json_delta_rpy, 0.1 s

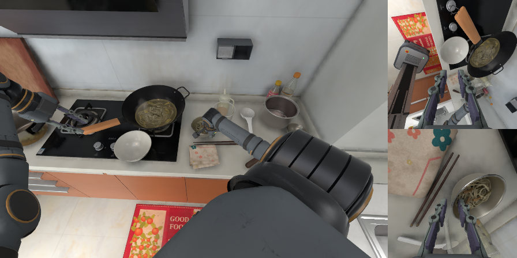R 450 -478 856, 23 -28 -93, 95 -13 27, 26. L 650 2 1132, -8 -41 -91, 61 -74 28, 26. Camera 111 -53 1571, 46 -42 -79, -67 -74 0

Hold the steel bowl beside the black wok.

{"right": {"position": {"x": 0.6, "y": 0.0, "z": -0.1}, "rotation": {"roll": -0.1, "pitch": -0.1, "yaw": 0.0}, "grip": 0.00}}
